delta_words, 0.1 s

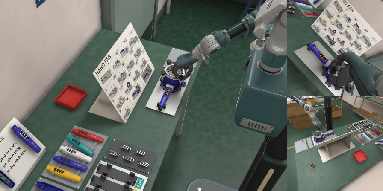R 245 1102 1211, 1 100 0, -99 1 12, 28, tips 15 25 124, 24 68 125, 6 68 125, -10 40 65, -22 40 57. Base. Camera 1963, 4 72 69, 100 -5 0

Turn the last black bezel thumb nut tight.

R away 1 ccw 13t500500500i499500500m500500500r500500501l500500501 B500500500
